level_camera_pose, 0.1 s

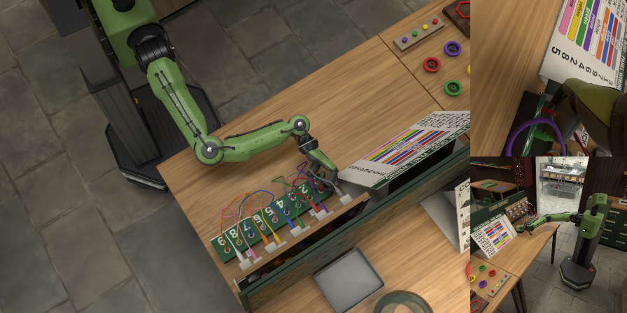R 176 1648 511, -17 40 -90, 98 -1 -19, 0, tips 17 36 105, 19 56 107, 6 44 63, -10 42 56. Base. Camera 2512, -5 93 36, 100 6 0
R544912378483540410598499481000t500500500i500500500m500500500r500500500 B500500500

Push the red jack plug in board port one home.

R544912378483539410598500481000t503516490i504482488m500500499r500499500
